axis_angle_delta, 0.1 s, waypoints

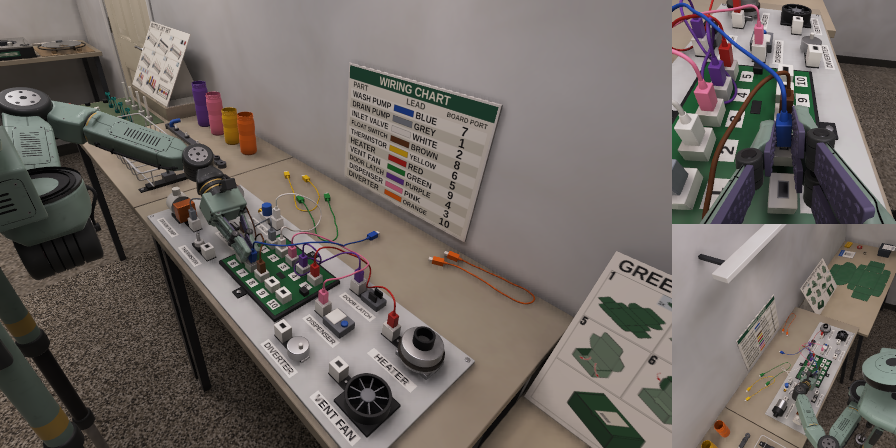R 527 -101 925, -4 -88 -48, -100 0 9, 12. Base. Camera 216 -709 1450, 56 60 -57, 74 -67 3

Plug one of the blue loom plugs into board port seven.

position: 0.0 0.0 0.0; rotation: 0.88 0.15 -0.44 0.7; gripper: 1.9
base: 0.0 0.0 0.0
